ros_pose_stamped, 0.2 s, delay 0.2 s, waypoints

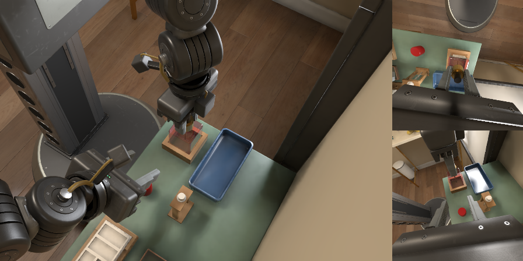R 402 -208 980, 8 74 -66, 99 -10 0, 46. L 414 -79 960, 0 0 -100, 7 100 0, 27. Camera 592 -389 1597, -21 42 -88, 85 53 5
right_pose: {position: {x: 0.4017, y: -0.2084, z: 0.9802}, orientation: {x: -0.677, y: -0.612, z: -0.304, w: 0.274}}
right_gripper: {position: 0.0460}
left_pose: {position: {x: 0.4139, y: -0.0786, z: 0.9604}, orientation: {x: 0.037, y: 0.999, z: -0.002, w: 0.002}}
left_gripper: {position: 0.0272}

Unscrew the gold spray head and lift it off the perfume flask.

right_pose: {position: {x: 0.4019, y: -0.2087, z: 0.9803}, orientation: {x: -0.676, y: -0.612, z: -0.303, w: 0.275}}
left_pose: {position: {x: 0.4145, y: -0.0781, z: 0.9592}, orientation: {x: -0.262, y: 0.965, z: 0.002, w: -0.001}}
left_gripper: {position: 0.0164}
